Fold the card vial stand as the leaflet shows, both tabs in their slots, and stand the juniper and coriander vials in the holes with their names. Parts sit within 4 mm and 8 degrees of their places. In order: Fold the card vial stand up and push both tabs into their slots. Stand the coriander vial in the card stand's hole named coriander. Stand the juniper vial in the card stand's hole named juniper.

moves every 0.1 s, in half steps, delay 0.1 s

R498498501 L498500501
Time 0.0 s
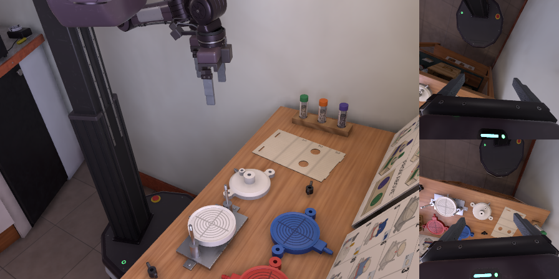C536 R492617464500600500525500597110e446528411 L481639547500600500525500597110e412604602

B502497498
B506489492
B512479485
B518468478
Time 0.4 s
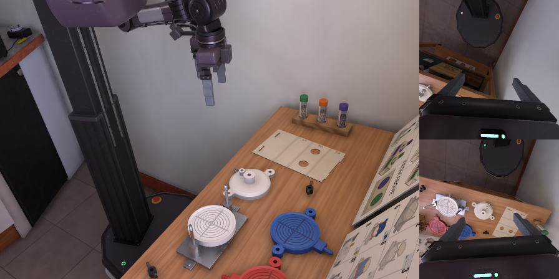C536 R491617459500600499528501596110e445528405 L482639541500600499528501596110e415604596

L500498488 B522459471
B526452466
B528448463
R495498503 B529445461
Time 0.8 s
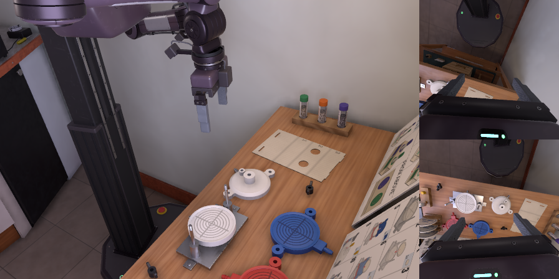C536 R489618425499600500537500593110e437528379 L488639509500600500537500593110e427604572

B529444460
B529446461
B527450464
B524456469
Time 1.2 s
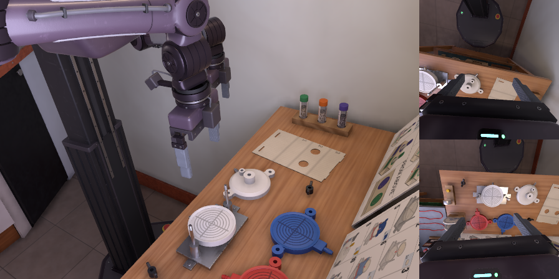C536 R480618390500600500548500588110e424528350 L490639473500600500548500588110e436604544

B520464474
B515473480
B509483488
B504493495
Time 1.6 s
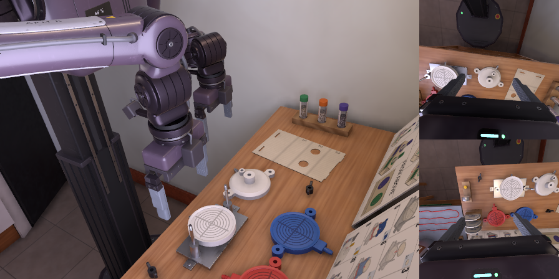C536 R474618371500600501554500584110e416528335 L489639453500600501553500585110e440604528

hold
hold
hold
hold
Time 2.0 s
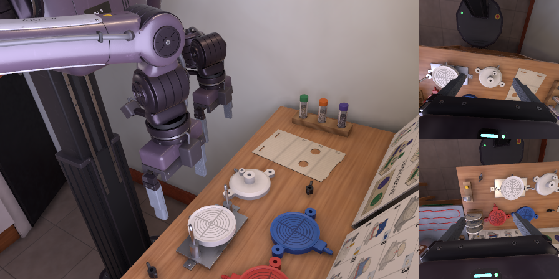C536 R475617372500600500553500585110e416528335 L490639455500600500553500585110e440604527

hold
hold
hold
hold
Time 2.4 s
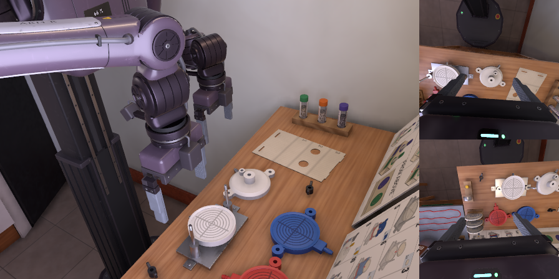C536 R474618371500600500554500584110e415528334 L490639453500600500554500584110e440604527

hold
hold
L501498497499502498500
L507498488497504495500
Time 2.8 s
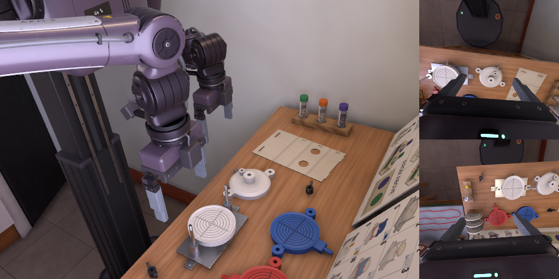C536 R475617371500600500554500584110e415528334 L490639453500600500554500584110e441604527

L515496476494506490500
L523492462491510487500
L529490448486516483500
L531488437483518478500
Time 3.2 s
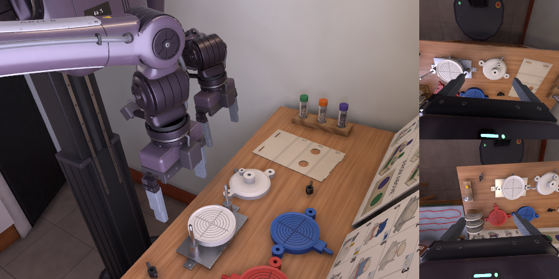C536 R475617371500600500554500584110e415528334 L495638445510599493561500580110e448606526

L534482426481522474500
L535478421480526472500
L531476416479528471500
L529476412479532471500
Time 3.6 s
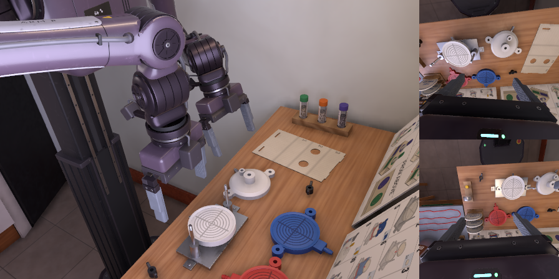C536 R475617371500600500554500584110e415528334 L502634427527593475574496567110e464607524

L526478414481534470500
L520480420481536470500
L520484430483536473500e593472493
L519492440485536476500e586466493
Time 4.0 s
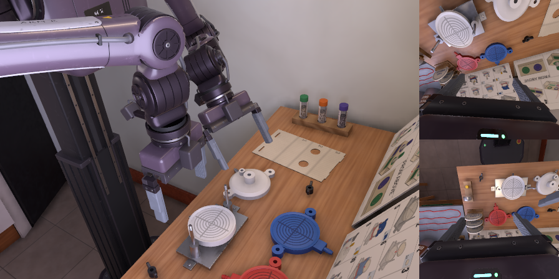C536 R475617371500600500554500584110e415528334 L508630409538581455587485547110e486602522

L520500454489536479500e585458495
L526506469494536480500e582450498
L531512482499532484500e574446500
L538518497501528487500e568440502
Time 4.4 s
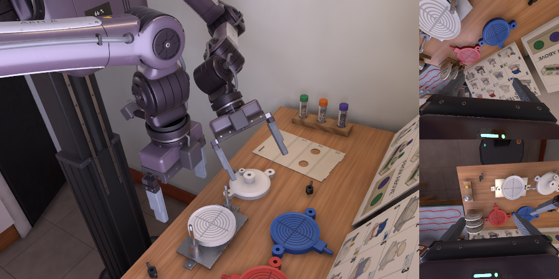C536 R475617371500600500554500584110e415528334 L514631401536573442593473524110e505591522

L546520509503524491500e561438506
L551518520507520493500e553438509
L554516529508516495500e544440510
L555514534508512497500e537444510
